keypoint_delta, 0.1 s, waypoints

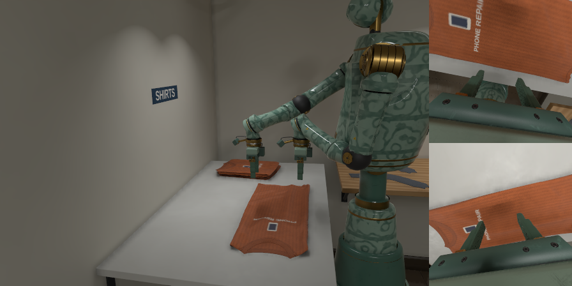R 154 444 1413, 1 100 0, 28 -1 96, 70. L 339 442 1357, -2 100 1, 28 0 96, 70. Base. Camera 623, -1 21 98, 100 5 0

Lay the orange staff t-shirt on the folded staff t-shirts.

R500540500500500500500500500 L500540500500500500500500500 B500500500
